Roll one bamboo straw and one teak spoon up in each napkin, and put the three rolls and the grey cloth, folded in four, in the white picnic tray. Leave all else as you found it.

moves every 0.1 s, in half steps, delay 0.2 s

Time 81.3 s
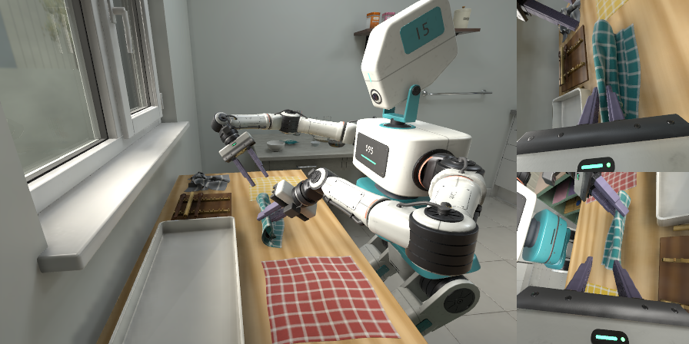C520 R501595481555573459418557492047e532552540 L502611441442566548577563508016e568562339

R511496515508496521500 L490508499502500474500
R511500507508496519496 L490510499502500474500e482488516
R514502503506496519500 L490510497502500474500
R518506502506496517496 L492512499503500472500
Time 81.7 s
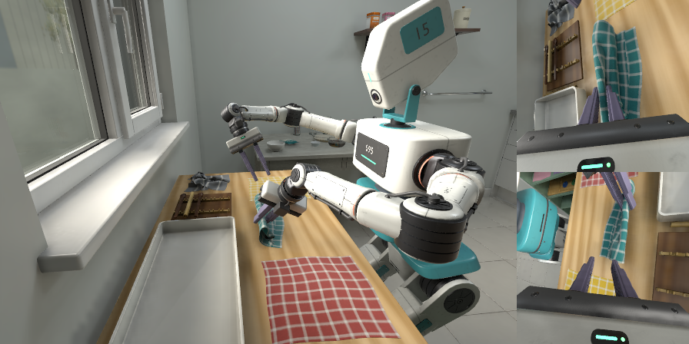C520 R504593486540585466409540492035e537547551 L499613441458576549590544509016e565559342

R520508502508496517500 L492516499503500470500
R522508502508496517500 L490514499503500472500
R522508502508498517500 L492512499502500474500
R520508502508498517500 L492512499502500476500
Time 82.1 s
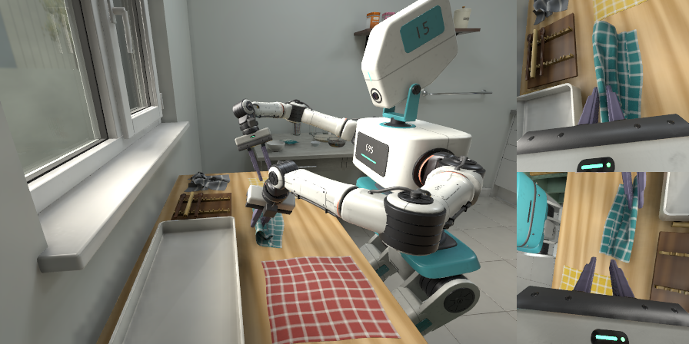C520 R508595486529592473404528491031e541543556 L497616441476582551597523509016e560558346

R520508502507498515500 L492512499502500478500
R516506501505498511500 L494510499502500482500
R512504501505500507500 L496508500501498488500
R506502501504500504500 L498504500499498494500
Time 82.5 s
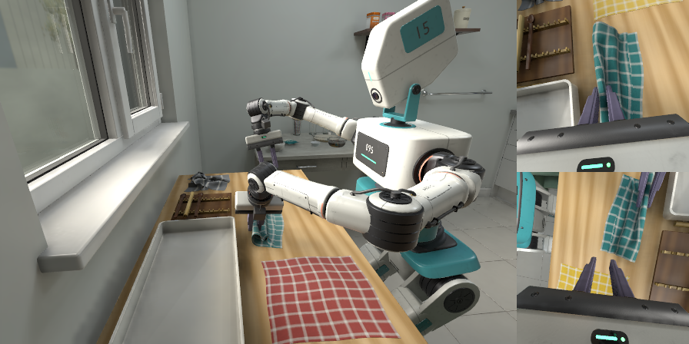C520 R512596487519596478402517491031e544541561 L495618441490584553599507509016e555561352

hold
L500500500500500500500
hold
hold
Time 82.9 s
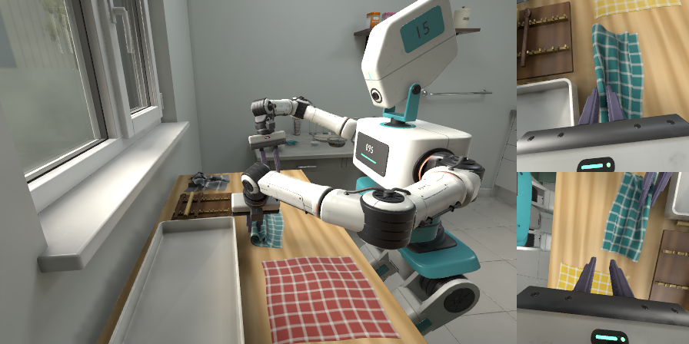C520 R514597487515597481401514491031e545540562 L495619441494585552600500510016e553561354

hold
hold
hold
hold
L500500500500500500518
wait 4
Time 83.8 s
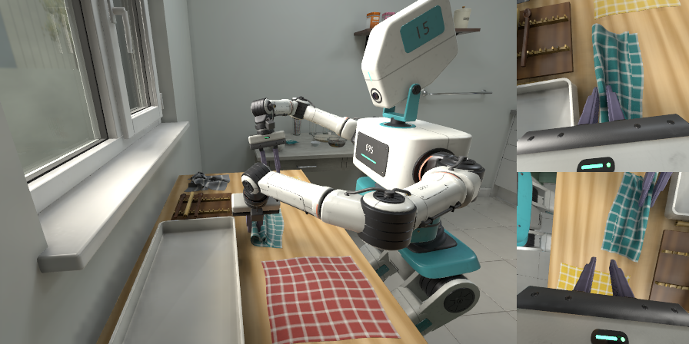C520 R514597487516597481401514491031e545540562 L495619441495585553600500510016e554561354

hold
hold
hold
hold
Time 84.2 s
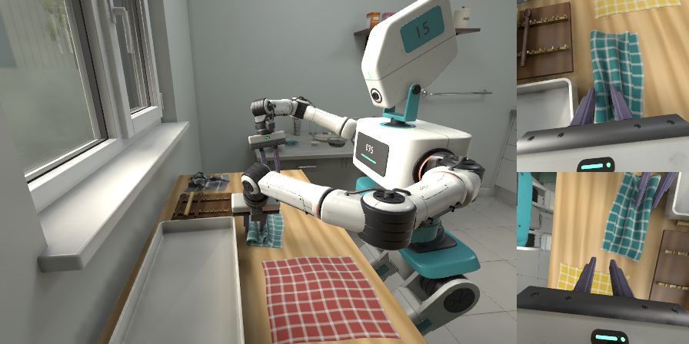C520 R514597487516597481401514491031e545540562 L495619441494585553600500510034e554561354

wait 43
R500506498500500502497 L501488494
R501510494502500502500 L501474488
R499512492502500502500 L501466484
R499514490504500504500 L502466482
R499518488504500504496 L502472480
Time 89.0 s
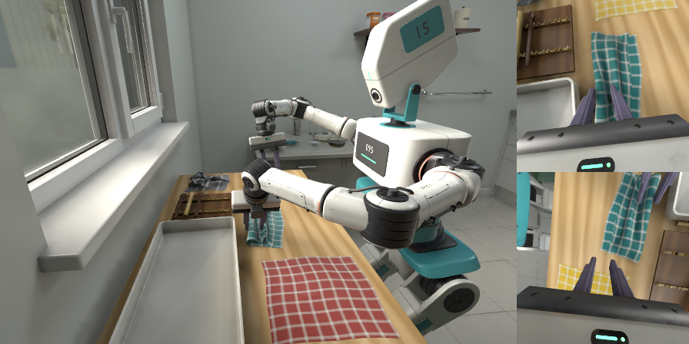C520 R514598486514597481401513491031e545541562 L495615439494585553600501510034e554560353

R499518488504498504500 L504478480498500500495
R499520488503498506496 L514486481492502497500
R499520486503500506500 L528490480486500497500
R497520486503500506496 L542494482478500498500
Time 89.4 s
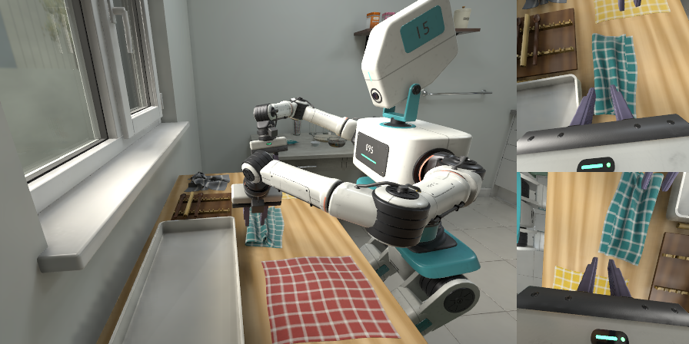C520 R513602484511598484401510490020e543541559 L496610435495586552600500510034e556558351

R499520486503500506500 L550496483474500498496e506460501
R499522488503500506496 L550498484472500497496
R499520488504500504500 L547500486472500497496
R499518486504500504497 L539504490474500496496
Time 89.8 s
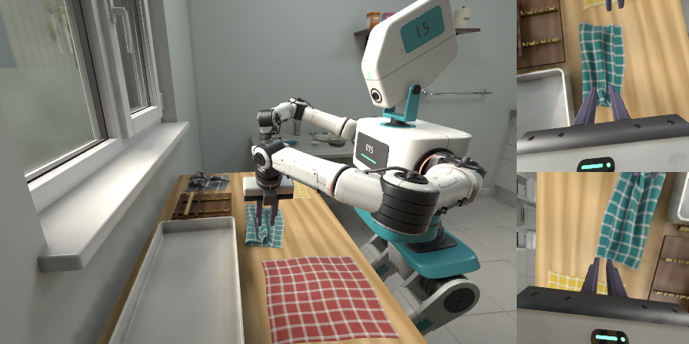C520 R513607480506599487401505491012e542541557 L505608431496593537600500510025e558552350

R499518488504500504500 L529508493478500496496
R499516490504500504500 L525514494480500498496
R499514490502500504500 L522518496482500498496
R499510492502500504500 L518518496486502499496
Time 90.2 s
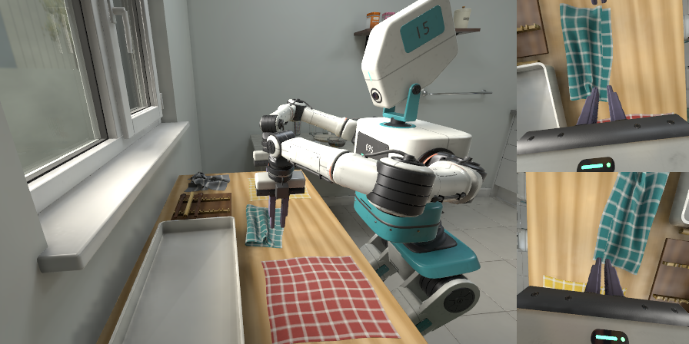C520 R513611478503599490400502491008e540541554 L513609428498598519599500510017e557546353

R498508496 L514516497490502499496
R500504498500500500503 L508510499494500499497
R500502500500500500503 L502504500498500500497
R500500500500500500503 L500500500
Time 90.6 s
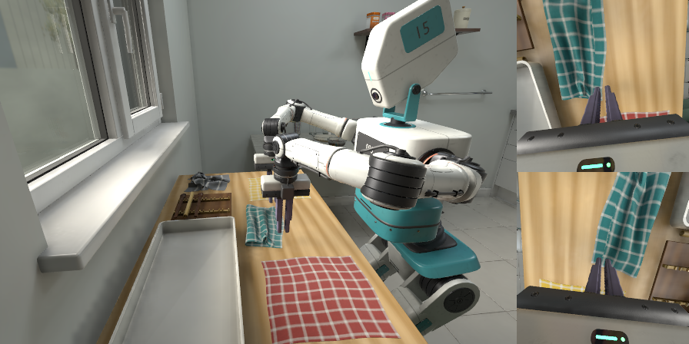C520 R513613476501600491400500491008e539542552 L517613428499600509600501509010e555544356

R500500498500500500497
hold
hold
hold
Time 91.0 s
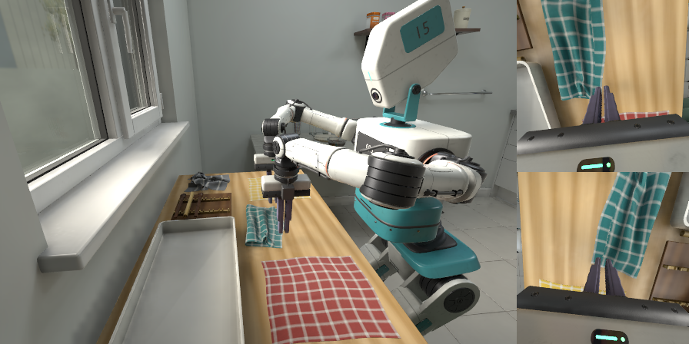C520 R513613476501600491400500491011e539542552 L517613428499600509600501509006e555544356

L500500500500500498504
L500500500500500498504
L500500500500500500504
L500500500500500502504
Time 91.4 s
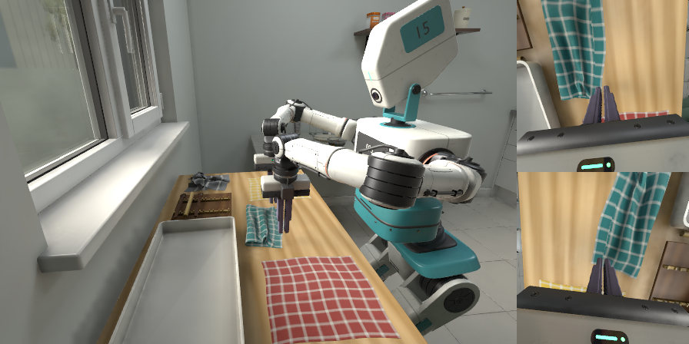C520 R513613476501600491400500491005e539542552 L517613428499600509600500509006e555544356

L500500500500500500504
L500500500500500500497
hold
R502504500 L498504500
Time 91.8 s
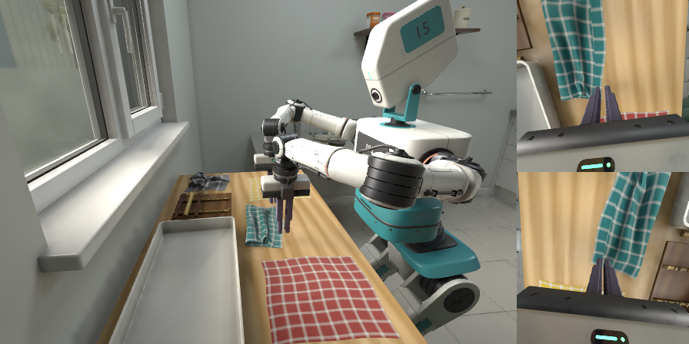C520 R513613476501600491400500491005e539542552 L517613428499600509600500509010e555544356

R506510501500500500497 L496510498
R510516501 L494516497
R512520499 L492520497500500500497
R512522499 L492522497
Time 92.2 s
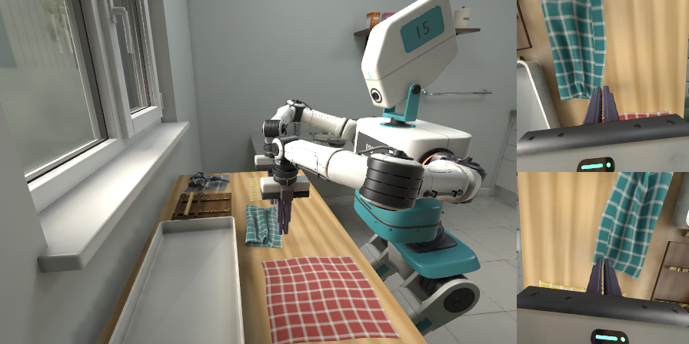C520 R514615476501600491400500491005e539542552 L517615427499600509600500509005e554545356

R512522499 L494522497
R510518499 L494518497
R508514499 L494514497
R506508501 L496510498
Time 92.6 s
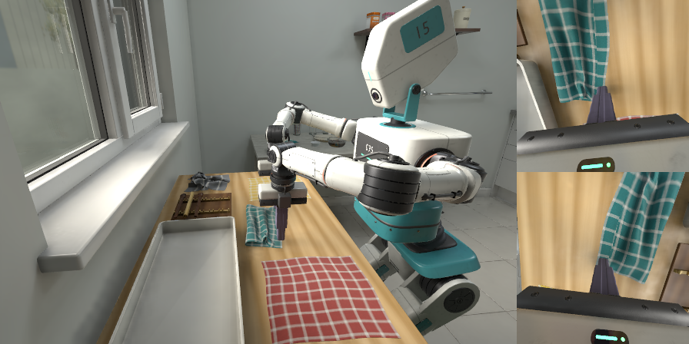C520 R516619476501600491400500491000e539544553 L515619427499600509600500509000e554547356

R502504500
hold
R500500500
hold
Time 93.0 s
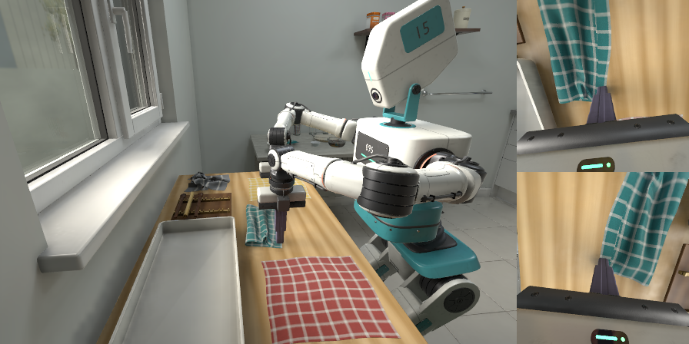C520 R517621476501600491400500491000e538545553 L515621426499600509600500509000e553548356

R500500500
R500502500 L500502500
L500504500
R500502500
R500502500 L500502500
L500504500
R502502500 L504504500
R506502501 L510504503
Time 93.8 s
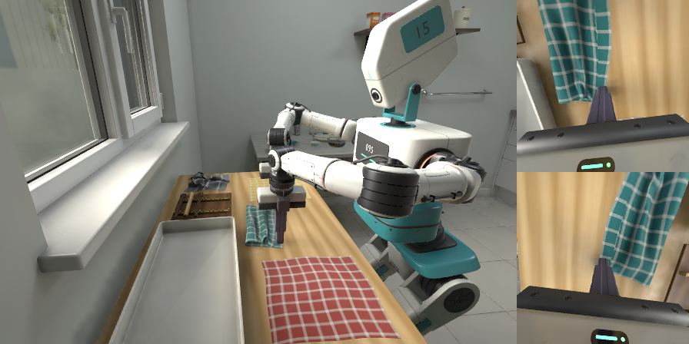C520 R517621476501600491400500491000e538545553 L515621426499600509600500509000e553548356

R514502501 L516504503
R518502502 L522504502
R524504502 L528504503
R530504505 L534504503
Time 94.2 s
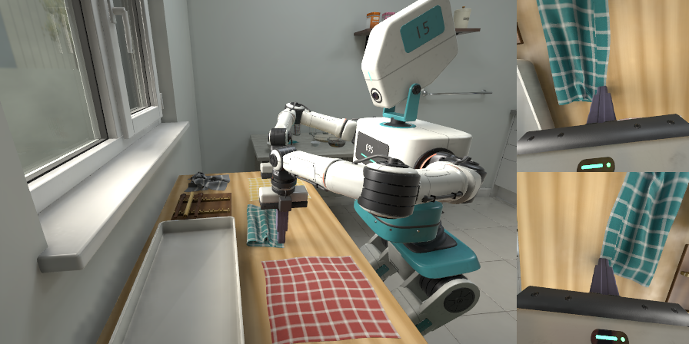C520 R519621476501600491400500491000e539545554 L516621427498600509600501509000e554548356

R532504505 L538504503500500498500
R532504505 L540506504
R534504503 L538504505
R534504503 L540504506
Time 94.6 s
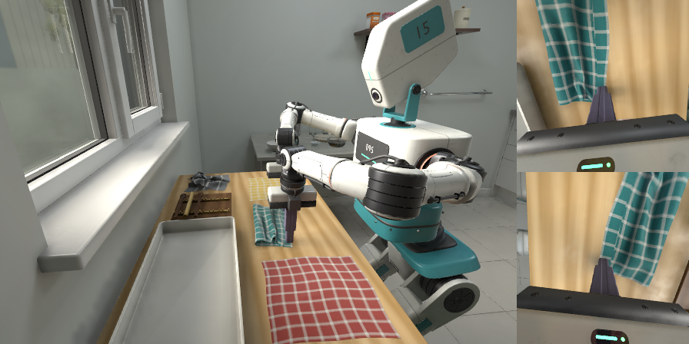C520 R523621477500600491400500491000e540545555 L522621427498600509600501509000e555548354

R532504505 L540504504
R532504505 L538504503
R534504503 L538504503
R534504503 L538504503
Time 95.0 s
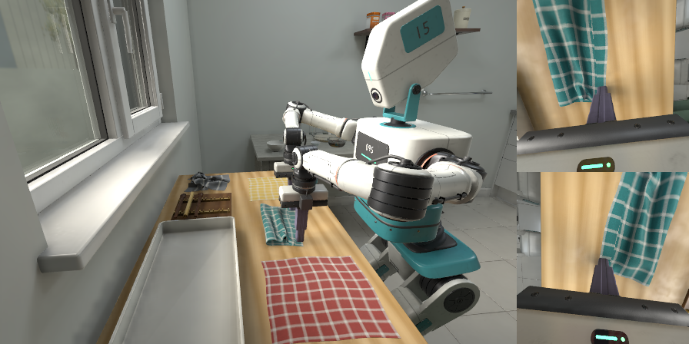C520 R531621478500600491400500491000e541544557 L531621429498600509600501509000e557547352

R534504505 L538504503
R532504505 L538504503
R532504503 L540504504
R534504503 L540504504
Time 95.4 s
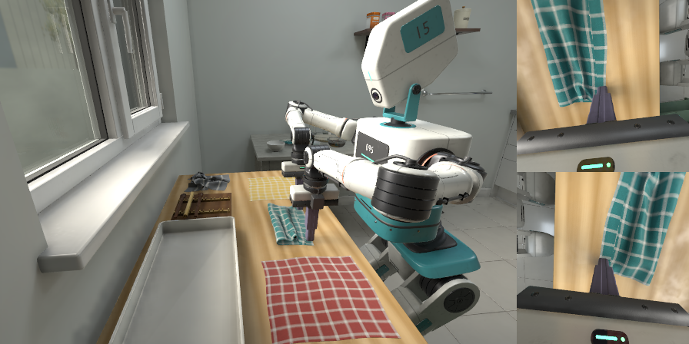C520 R538621478500600491400500491000e542544559 L539621429498600509600501509000e558547351

R534504503 L538504503
R534504503 L538504503
R530504505 L536504505
R526504504 L532504505
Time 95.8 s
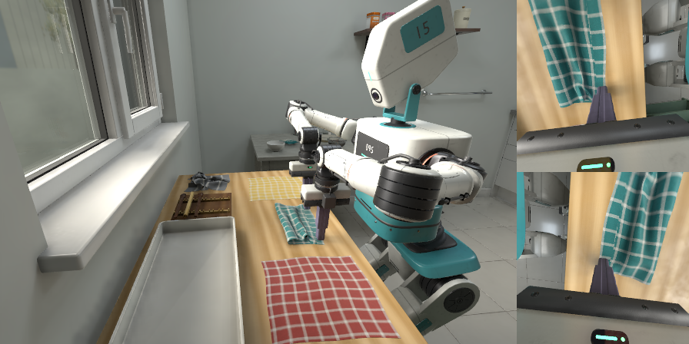C520 R545621479500600491400500491000e542543559 L547621430498600509600501509000e558547350

R522504504 L524504502
R516504501 L518504502
R510504501 L512504501
hold
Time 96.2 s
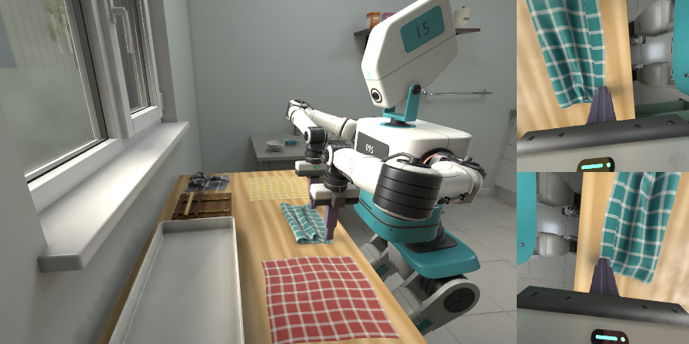C520 R550621480500600491400500491000e543543560 L553621431498600509600501509000e558546351

hold
R502502500
R502494500 L502496498
R502484500500500500508 L502486498500500498508
R500478500 L502480500500500500500
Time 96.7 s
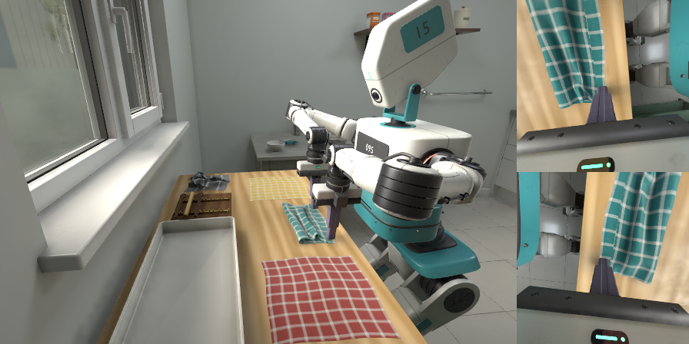C520 R551621480501600491400500491000e543543560 L554621431499600509600501509000e558546351

R498480500500500500516 L500482500500500500516
R488486497 L492490497
R478492496500500500510 L482494494500500500524
R474498496 L481498492
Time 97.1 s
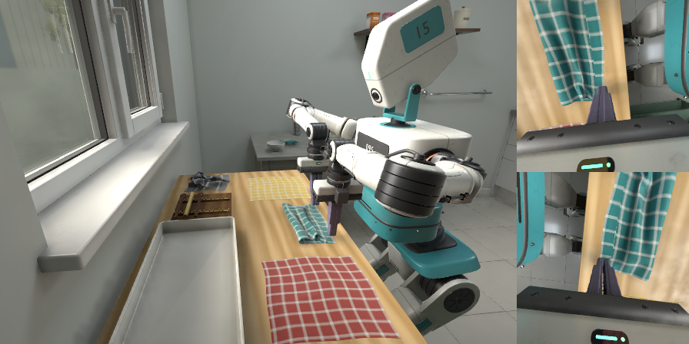C520 R551618480501600491400500491014e544541560 L554618431499600509600500509000e559544350

R476500496 L481500492
R486504497 L488504495
R494510499 L496508500
R500516500 L500512502
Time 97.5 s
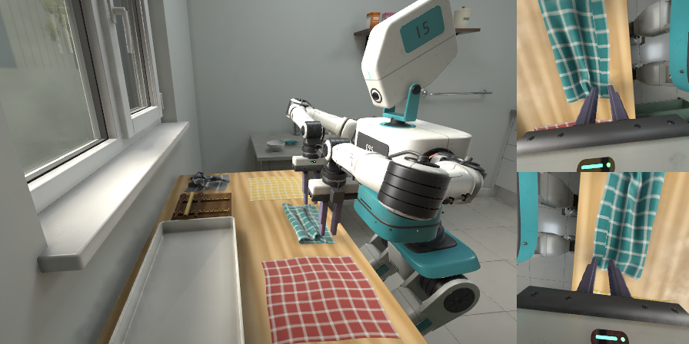C520 R546616479501600491400500491024e543541560 L550617430499600509600500509024e560545349

R500518500 L500516500
R500516500 L500516500
R500512500 L500512500
R500508500
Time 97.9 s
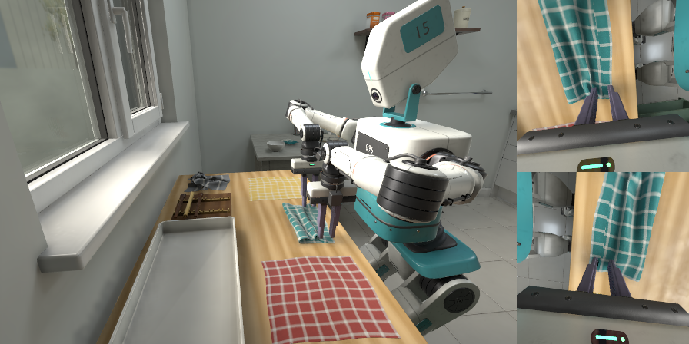C520 R546619479501600491400500491024e542543559 L550620429499600509600500509024e560546349

L500502500
hold
hold
hold
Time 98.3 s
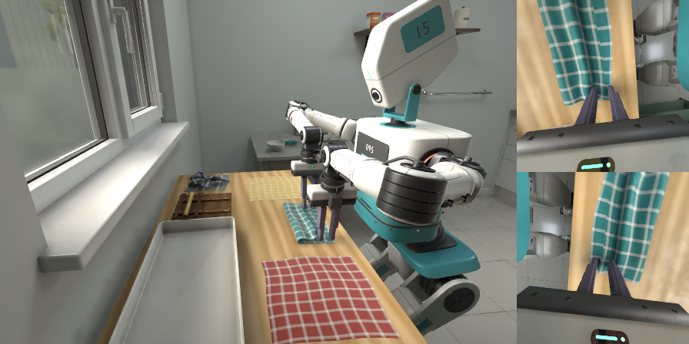C520 R546621479500600491400500491024e542544559 L550621429499600509600500509024e559547349

hold
hold
R500500500500500500493 L500500500500500500494
hold
hold
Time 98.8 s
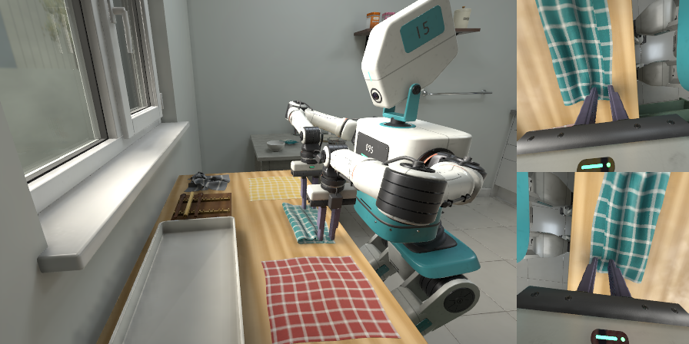C520 R546621479501600491400500491024e542544559 L550621429499600509600500509024e559547349

R500500500500500500504
hold
hold
R500500500500500500494 L500502500500500500493
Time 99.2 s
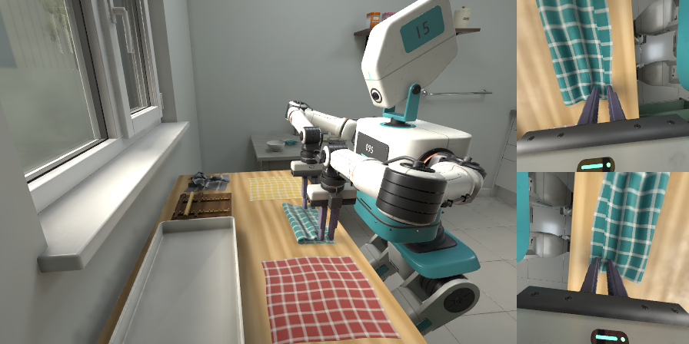C520 R546621479501600491400500491017e542544559 L550621429499600509600500509018e559547349

R496500500 L496502500
R494500499 L494500499500500500497
R494500499500500500504 L494500499
R496500500500500500496 L494502499500500500497
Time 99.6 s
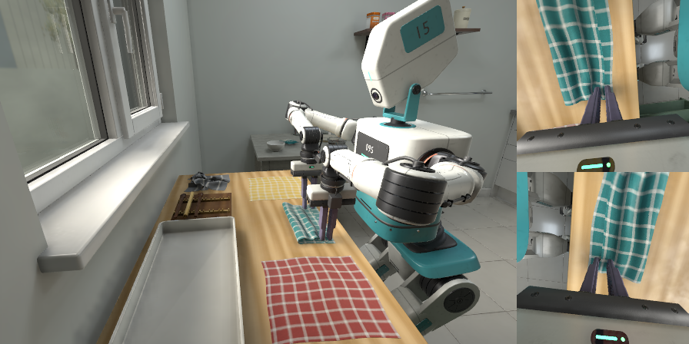C520 R545621479501600491400500491018e542544559 L549621429499600509600500509007e559547349

R494500499 L494502499
R494500499 L494500499
R494500499500500500504 L494500499
R496500500500500500497
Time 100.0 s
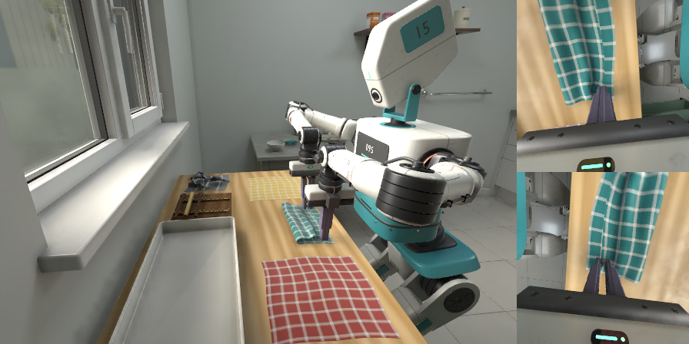C520 R544621479501600491400500491011e542544559 L548621429499600509600500509000e559547349

hold
hold
hold
hold
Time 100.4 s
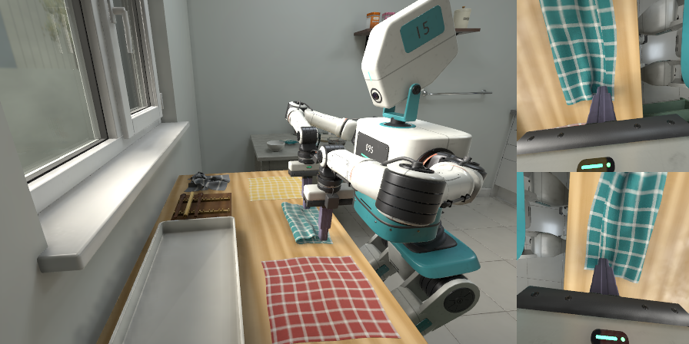C520 R543621479501600491400500491000e542544559 L548621429499600509600500509000e559548349

hold
R496494500 L496496500
R494488499 L494488499
R492484499 L492482499
R492482499 L492480499
R492478499 L492478499
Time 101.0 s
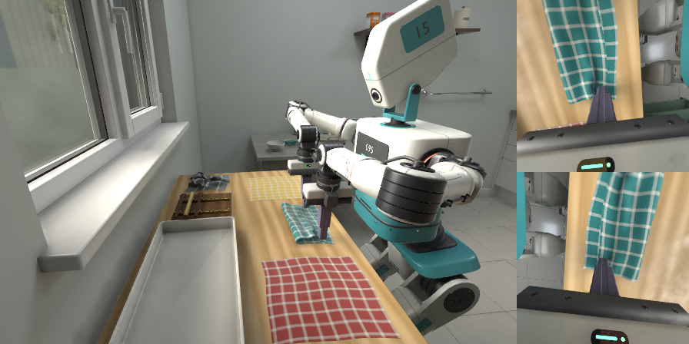C520 R543619479501600491400500491000e542544559 L547620429499600509600500509000e559547349

R490478499e506482499 L492478499
R492480499e504484498 L492480499e504484502
R492480499 L492482499
R494484499 L494484499
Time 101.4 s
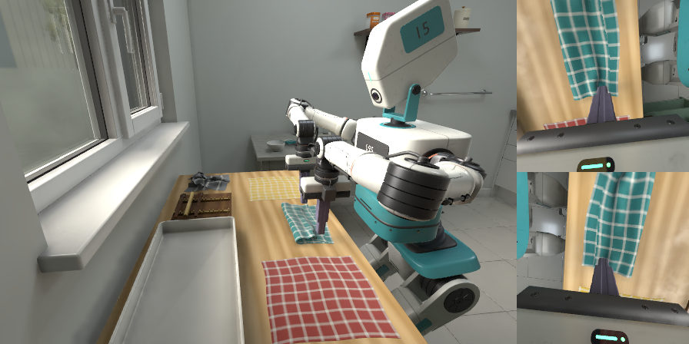C520 R541615479501600491400500491000e543541559 L545615429499600509600500509000e560545349

R494490499 L494488499
R496494500
hold
hold
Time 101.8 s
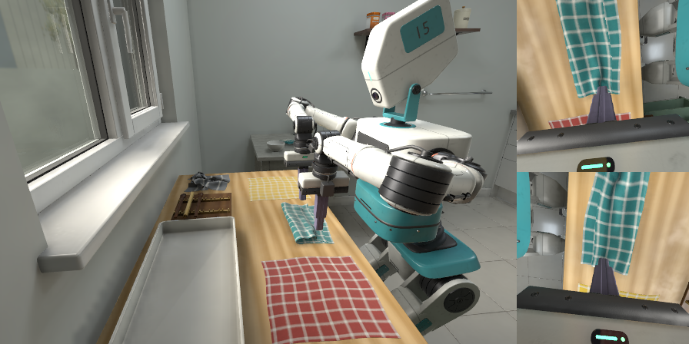C520 R539612478501600491400500491000e543540559 L543612429499600509600500509000e560543349

hold
R504506502502500500507 L502504498498500500508
R508510505504500500511 L502510498496500500516
R511512509504500500500 L502514496496500500500
R511514511504500500513 L502514496496500500523
